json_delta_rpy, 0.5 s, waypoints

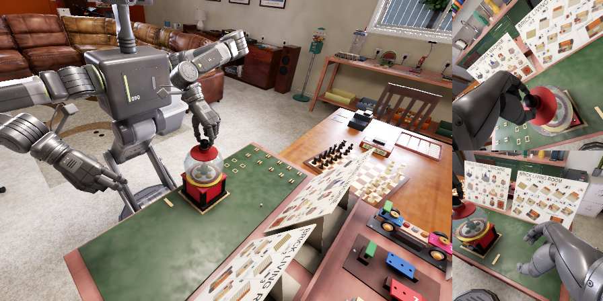R 413 -292 241, -4 54 -84, 100 9 0, 49, tips 15 15 125, 24 79 126, 6 79 126, -10 40 66, -22 39 59. L 471 -9 269, 0 0 -100, -100 -9 0, 19, tips 15 -23 124, 15 -71 126, 6 -43 74, -10 -41 65, -22 -40 58. Base. Camera 918 -409 680, -53 61 -59, 72 69 7

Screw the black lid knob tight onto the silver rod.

{"right": {"position": {"x": 0.5, "y": -0.3, "z": -0.1}, "rotation": {"roll": -0.2, "pitch": -0.1, "yaw": -0.3}, "thumb": {"thumb_x": -0.1, "thumb_y": -0.1, "thumb_z": 0.0}, "index": {"index_x": 0.0, "index_y": 0.1, "index_z": 0.0}, "middle": {"middle_x": 0.0, "middle_y": 0.1, "middle_z": 0.0}, "ring": {"ring_x": -0.1, "ring_y": 0.0, "ring_z": -1.4}, "little": {"little_x": 0.3, "little_y": -0.1, "little_z": 0.0}}, "left": {"position": {"x": -0.1, "y": 0.0, "z": 0.5}, "rotation": {"roll": -0.2, "pitch": -0.1, "yaw": 66.7}, "thumb": {"thumb_x": 0.3, "thumb_y": -0.4, "thumb_z": 0.0}, "index": {"index_x": -0.1, "index_y": 0.4, "index_z": -0.1}, "middle": {"middle_x": -0.1, "middle_y": -0.2, "middle_z": -0.3}, "ring": {"ring_x": 0.0, "ring_y": -0.1, "ring_z": 0.3}, "little": {"little_x": 1.0, "little_y": 0.0, "little_z": 1.0}}}
